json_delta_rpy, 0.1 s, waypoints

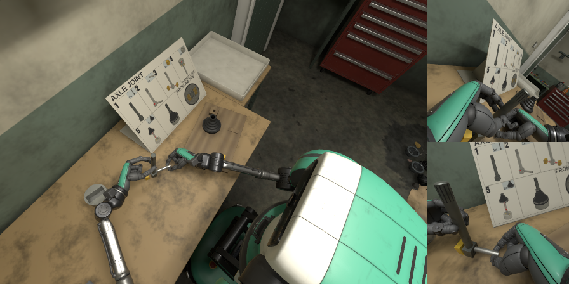R 511 -12 15, 31 68 -67, 92 -40 2, 0, tips 15 37 124, 16 58 125, 7 45 63, -10 42 56, -22 42 50. L 536 45 100, -37 -88 -29, -92 40 -3, 12, tips 16 -32 124, 23 -59 125, 6 -58 125, -10 -43 56, -22 -42 51. Base. Camera 225 170 867, 23 -41 -88, -77 -63 9

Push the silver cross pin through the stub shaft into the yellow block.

{"right": {"position": {"x": 0.4, "y": 0.9, "z": -1.2}, "rotation": {"roll": 0.5, "pitch": 0.2, "yaw": 0.4}, "thumb": {"thumb_x": 2.3, "thumb_y": 19.8, "thumb_z": -7.7}, "index": {"index_x": 3.2, "index_y": -17.9, "index_z": -7.0}, "middle": {"middle_x": 0.0, "middle_y": 0.0, "middle_z": -0.1}, "ring": {"ring_x": 0.7, "ring_y": -0.6, "ring_z": 0.6}, "little": {"little_x": 0.5, "little_y": -0.8, "little_z": 1.0}}, "left": {"position": {"x": 0.4, "y": -0.4, "z": -0.6}, "rotation": {"roll": -0.6, "pitch": 0.3, "yaw": -0.8}, "grip": 0.00, "thumb": {"thumb_x": 2.8, "thumb_y": -20.8, "thumb_z": -7.9}, "index": {"index_x": -1.4, "index_y": 9.3, "index_z": -3.3}, "middle": {"middle_x": -0.6, "middle_y": 10.2, "middle_z": -4.5}, "ring": {"ring_x": 0.5, "ring_y": 1.2, "ring_z": 1.3}, "little": {"little_x": 0.5, "little_y": -0.1, "little_z": 0.3}}, "base": {"forward": 0.0, "left": 0.1, "turn_left": 0.0}}
